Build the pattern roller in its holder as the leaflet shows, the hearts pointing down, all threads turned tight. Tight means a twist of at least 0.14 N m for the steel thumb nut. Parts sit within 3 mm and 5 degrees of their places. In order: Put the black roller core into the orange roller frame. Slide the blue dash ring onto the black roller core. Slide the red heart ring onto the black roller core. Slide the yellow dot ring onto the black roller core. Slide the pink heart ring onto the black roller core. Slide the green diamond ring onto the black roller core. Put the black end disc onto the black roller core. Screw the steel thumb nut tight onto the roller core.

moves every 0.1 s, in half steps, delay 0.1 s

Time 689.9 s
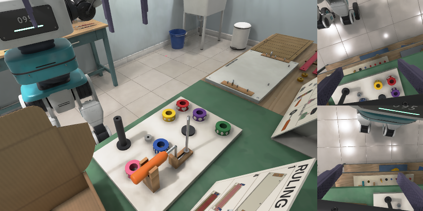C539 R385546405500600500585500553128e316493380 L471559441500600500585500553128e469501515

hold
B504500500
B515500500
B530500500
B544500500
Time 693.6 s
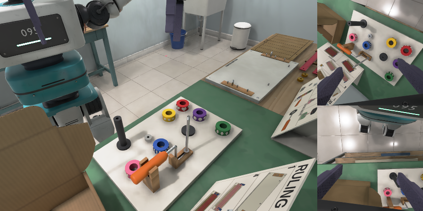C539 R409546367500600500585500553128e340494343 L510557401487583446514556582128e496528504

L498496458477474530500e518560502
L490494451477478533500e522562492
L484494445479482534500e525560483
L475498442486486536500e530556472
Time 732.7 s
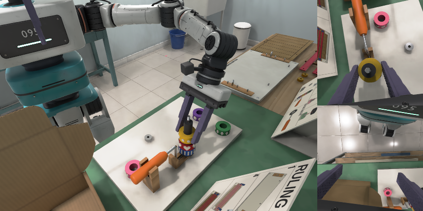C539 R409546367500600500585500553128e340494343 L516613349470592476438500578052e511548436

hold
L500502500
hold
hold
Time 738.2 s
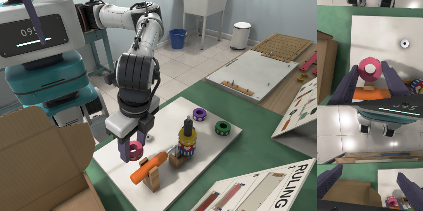C539 R409546367500600500585500553128e340494342 L479606337483598510552500585054e493541406

L547458516501438502500
L547464516500438500500
L546468517500438500500
L547468516500438500500e524480542
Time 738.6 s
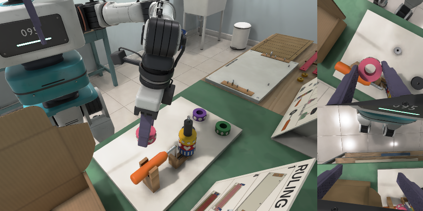C539 R409546367500600500585500553128e340494342 L490597341480598501508500600054e500538416

L547468516500438500500e521480541
L549468518500438500500e519482542
L556468518498436501500e519484542
L564470522500440500500e516486540
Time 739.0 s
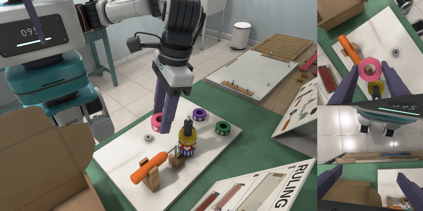C539 R409546367500600500585500553128e340494342 L500590344481598492461501592054e505534425

L571484526500460500500e513494533
L574502527500480500500
L550520516500492500500
L522534507
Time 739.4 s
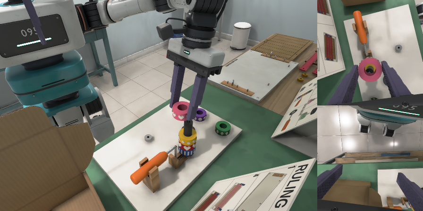C539 R409546367500600500585500553128e340494342 L515588349484598487438500579054e507534430

L504532502
L500524500
L500516500
L500508500
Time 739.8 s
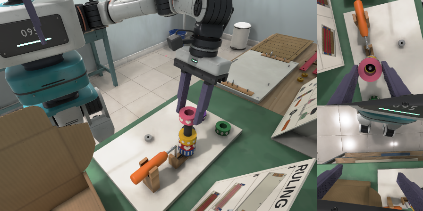C539 R409546367500600500585500553128e340494343 L517594350484598487438500579054e508537431

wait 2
L500500500
hold
L500502500
L500504500
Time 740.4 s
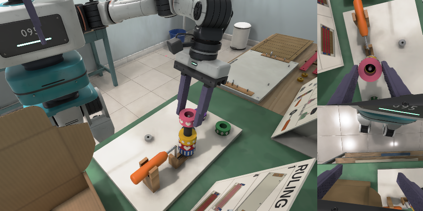C539 R409546367500600500585500553128e340494343 L517595350484598487438501579054e508537431

L500506500
L500506500
L500508500
L500508500
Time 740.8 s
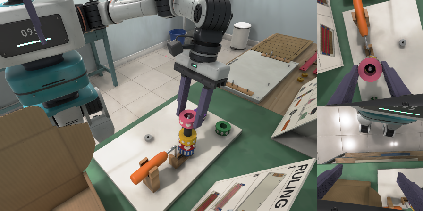C539 R409546367500600500585500553128e340494343 L517596350484598487438501579054e508538431

hold
hold
hold
L500516500
L499534498
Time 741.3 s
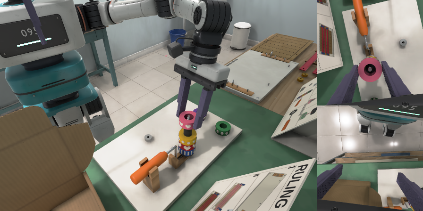C539 R409546367500600500585500553128e340494343 L517597350484598487438501579054e509539431

L499544498
L500544500
L500532500
L500518500500500500512e500500500
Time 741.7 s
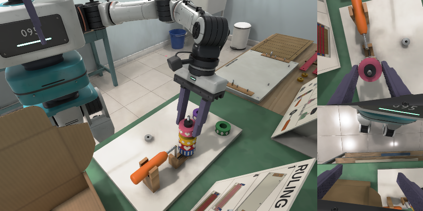C539 R409546367500600500585500553128e340494343 L516607350484598487438500579054e509543431

hold
L500502500
hold
hold
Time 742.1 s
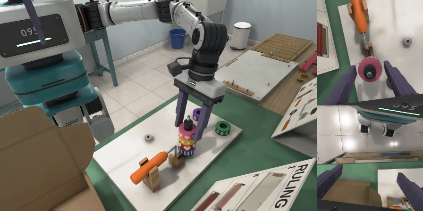C539 R409546367500600500585500553128e340494342 L516608349484598487438500579066e509542431

hold
L514504510498496501508
L529508521498492504500
L547514533495490506500
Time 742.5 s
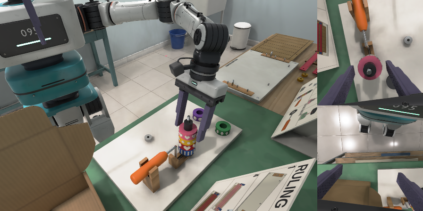C539 R409546367500600500585500553128e340494342 L519609352483598486436500577074e510543434

L563520542493488507500
L574524548491484508500
L577524552491484508500
L577522552491484508500
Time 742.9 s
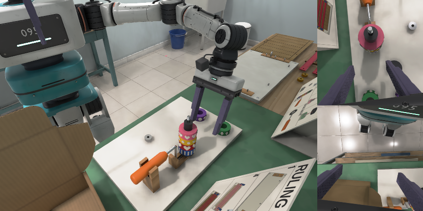C539 R409546367500600500585500553128e340494342 L535614362479595478428501569074e513548443

L577524552491484508500e504516527
L569530547492484506500e505514518
L559534540493486505500
L536534524
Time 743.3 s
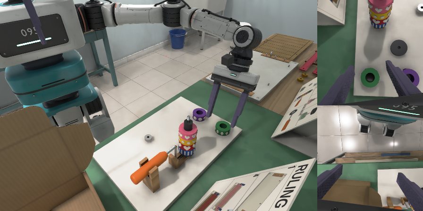C539 R409546367500600500585500553128e340494342 L550620372477592469420500561074e514552447

L514528510498498501500
L503516501
hold
hold
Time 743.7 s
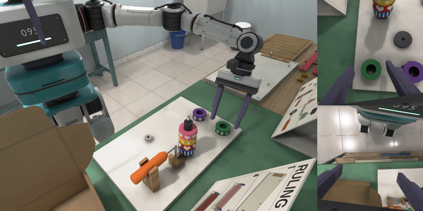C539 R409546367500600500585500553128e340494342 L552624373476592468420500560074e514554446

L499510498
L499520498
L499528498
L500532500
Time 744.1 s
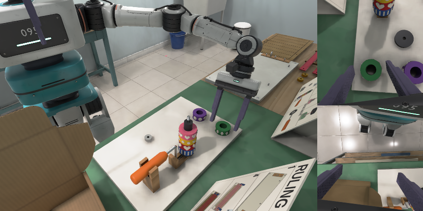C539 R409546367500600500585500553128e340494342 L551628373477592468420500560074e513556446

L498526501
L498518501
L500508500
hold
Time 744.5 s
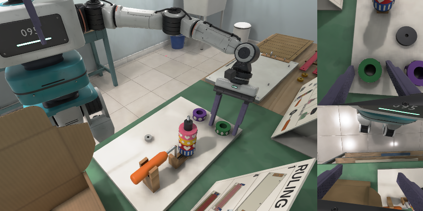C539 R409546367500600500585500553128e340494342 L551632373477592468420500560074e513558445

hold
L500500500500498500469
hold
L501500502500500500500
hold
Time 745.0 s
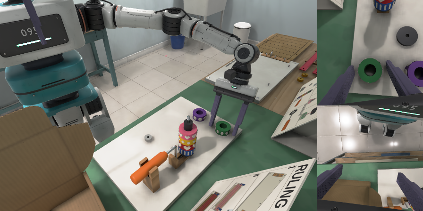C539 R409546367500600500585500553128e340494342 L551632373477592468419500559064e513558446

hold
hold
L499498498
L499484498
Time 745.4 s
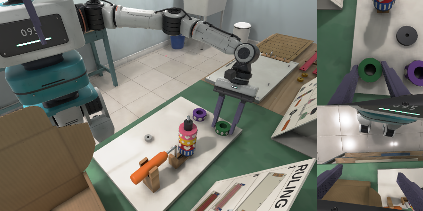C539 R409546367500600500585500553128e340494342 L551632373477592468420500560053e513557446

L496464498
L486440490500504500500
L472426480500510500500
Re500500500 L458422471500512500500e501460497
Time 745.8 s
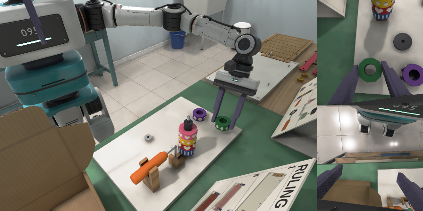C539 R409546367500600500585500553128e340494342 L548620371476592469422501562053e514553447

L450422466500514500500
L446422464501516502500
L446422464501516502500
L446422464500516500500
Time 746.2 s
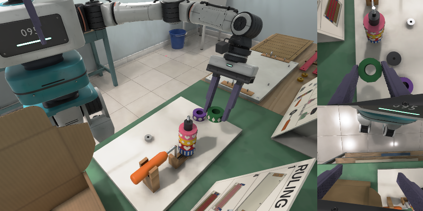C539 R409546367500600500585500553128e340494342 L537603363473592472429500570053e513545444

L446424464500516500500
L442430462500514500500
L439442457500512500500e487472467
L436470457e490480475
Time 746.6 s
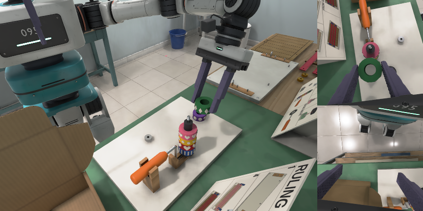C539 R409546367500600500585500553128e340493342 L524588355471592475437501578053e511539438

L441498460499502503500e493494483
L463522474
L486532490
L499530498
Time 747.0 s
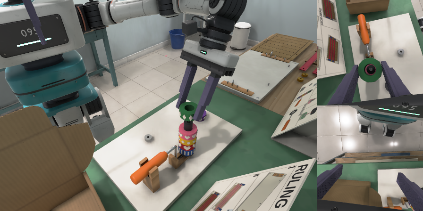C539 R409546367500600500585500553128e340494342 L516591349470592476438500578053e510539435

L500522500
L500514500
L500508500
hold
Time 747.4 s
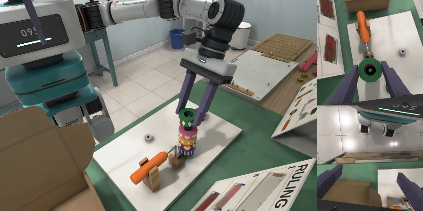C539 R409546367500600500585500553128e340494343 L516595349469592475438500578053e511541436

hold
L500500500
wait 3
L501500502
L503502501
L501506502
L500506500
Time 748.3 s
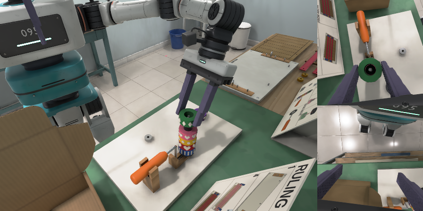C539 R409546367500600500585500553128e340494343 L516595349469592475438500578053e511541436

L500506500
L500506500
L500506500
L500504500
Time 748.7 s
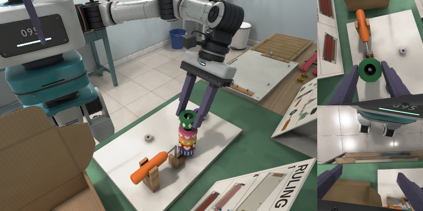C539 R409546367500600500585500553128e340494343 L516596349469592475438500578053e511542436

L500502500
hold
hold
L500514500
L500526500
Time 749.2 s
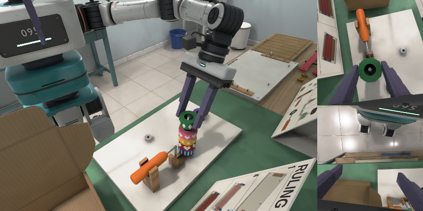C539 R409546367500600500585500553128e340494342 L516597349469592475438500578053e511542436

L500524500
L500514500500500500513
L500508500
hold
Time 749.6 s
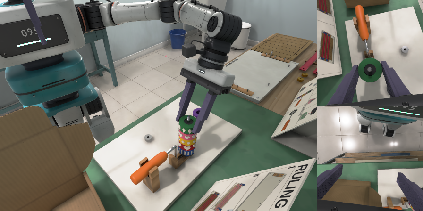C539 R409546367500600500585500553128e340494343 L516602349469592475438500578053e511544436

hold
hold
hold
hold
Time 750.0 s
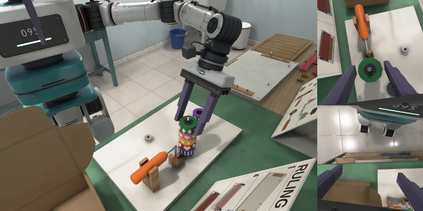C539 R409546367500600500585500553128e340494342 L516602349469592476438500578066e511544436

hold
L511494509500500500504
L527488522
L544484540
L550490551e505490533
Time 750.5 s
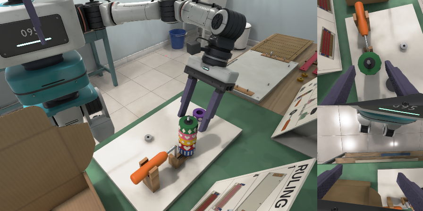C539 R409546367500600500585500553128e340494342 L521600354469592476438500578070e512544439

L530522557e511504548
L502556557e513524564
L483578553e510532568
L477580547e506526559
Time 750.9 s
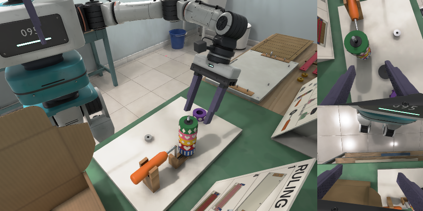C539 R409546367500600500585500553128e340494342 L524610366470592475438500578070e514547452

L477578540
L482572534
L490556521
L496536508
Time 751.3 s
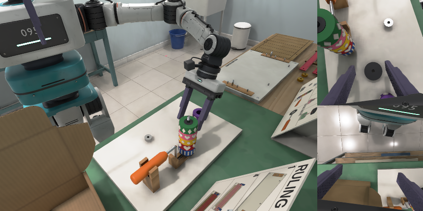C539 R409546367500600500585500553128e340494342 L520625373469592476438500578070e515552460

L498518501
hold
hold
hold
L500510500
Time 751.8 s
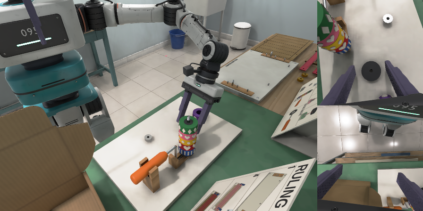C539 R409546367500600500585500553128e340494342 L520627373469592476438500578070e515553460

L500522500
L500526500
L500520500
L500512500
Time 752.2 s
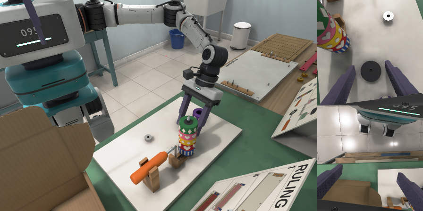C539 R409546367500600500585500553128e340494342 L520631373469592476438500578070e515555459

hold
hold
hold
L500498500499500498470
hold
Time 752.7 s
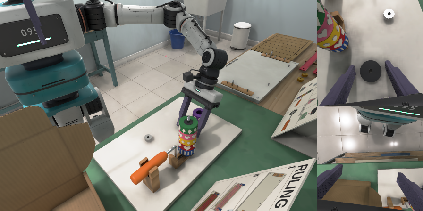C539 R409546367500600500585500553128e340494342 L520632373469592476438500578070e515555459

L500500500500500500500
hold
hold
hold
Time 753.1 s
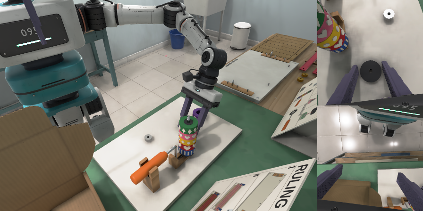C539 R409546367500600500585500553128e340494342 L520632373470592475438500578047e515555459

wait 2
L500490500500500500490
L500474500
L500448500
L500424500
